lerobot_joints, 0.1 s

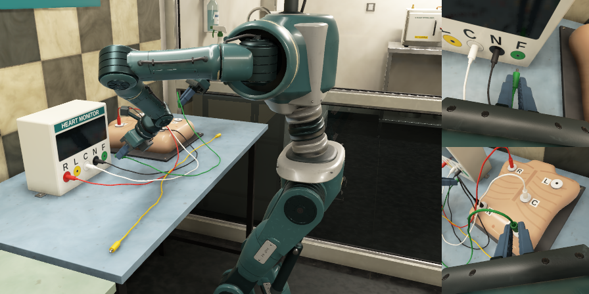R joints 64 74 -79 111 90 -35 -15, 493 -252 155, 49 52 -70, 72 -70 -2, 12. L joints 90 28 -127 109 24 -64 -67, 520 119 66, 71 1 -71, 0 -100 -1, 11. Torso joints 424. Base. Camera -223 1132 538, 35 -87 -35, -93 -37 1
{"right_j1.pos": 64.1, "right_j2.pos": 74.4, "right_j3.pos": -78.8, "right_j4.pos": 111.1, "right_j5.pos": 90.5, "right_j6.pos": -35.2, "right_j7.pos": -15.3, "right_grip.pos": 11, "left_j1.pos": 89.9, "left_j2.pos": 27.7, "left_j3.pos": -126.8, "left_j4.pos": 108.6, "left_j5.pos": 24.4, "left_j6.pos": -63.7, "left_j7.pos": -67.1, "left_grip.pos": 10, "t1.pos": 424.5, "forward.pos": 0.0, "left.pos": 0.0, "turn_left.pos": 0.0}

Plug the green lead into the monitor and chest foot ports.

{"right_j1.pos": 62.5, "right_j2.pos": 72.3, "right_j3.pos": -79.9, "right_j4.pos": 109.5, "right_j5.pos": 88.1, "right_j6.pos": -32.8, "right_j7.pos": -14.5, "right_grip.pos": 0, "left_j1.pos": 88.5, "left_j2.pos": 27.5, "left_j3.pos": -125.5, "left_j4.pos": 104.4, "left_j5.pos": 25.1, "left_j6.pos": -61.2, "left_j7.pos": -69.2, "left_grip.pos": 0, "t1.pos": 424.9, "forward.pos": 0.0, "left.pos": 0.0, "turn_left.pos": 0.0}
